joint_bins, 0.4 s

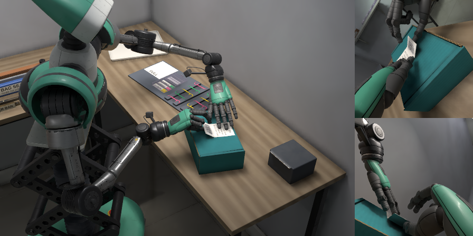R joints 15 28 -56 120 -75 -49 89, 481 4 124, 87 19 -45, 44 7 89, 26, tips 16 22 125, 24 63 126, 6 63 125, -10 39 64, -22 39 59. L joints 58 45 -53 94 86 -63 -55, 543 122 66, 20 -2 -98, -9 99 -4, 30, tips 56 -104 74, 28 -145 96, 5 -154 100, -17 -145 97, -40 -123 85. Torso joints 223. Base. Camera 401 -1275 1120, -1 80 -61, 100 2 0

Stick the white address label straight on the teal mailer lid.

117 138 126 140 121 124 130 23 128 132 127 128 128 128 128 128 128 128 128 129 128 128 128 128 128 128 128 128 128 128 41 128 128 128 127 130 129 128 129 129 128 128 128 128 128 128 128 128 128 128
